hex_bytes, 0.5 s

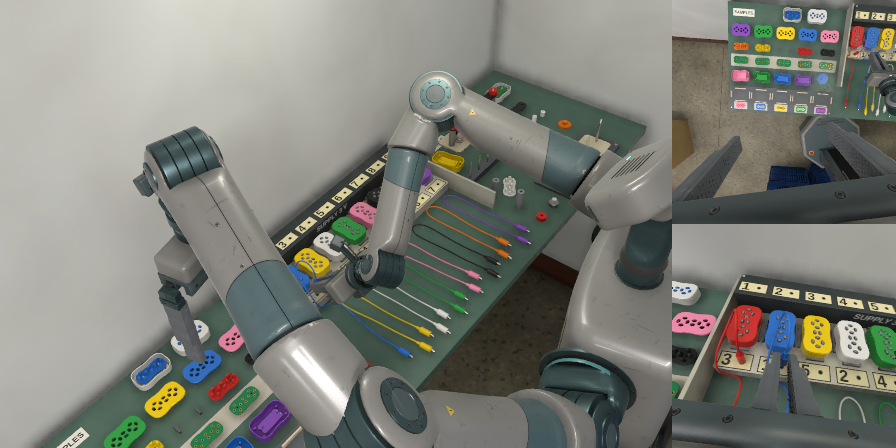R -115 1199 1020, -53 71 46, 65 0 76, 11. L -196 742 588, 0 100 0, 48 0 88, 128. Base. Camera 1264, -5 70 71, 100 7 0

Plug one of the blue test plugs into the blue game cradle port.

7787FD89F800800800FF2800800800800800800000800800800
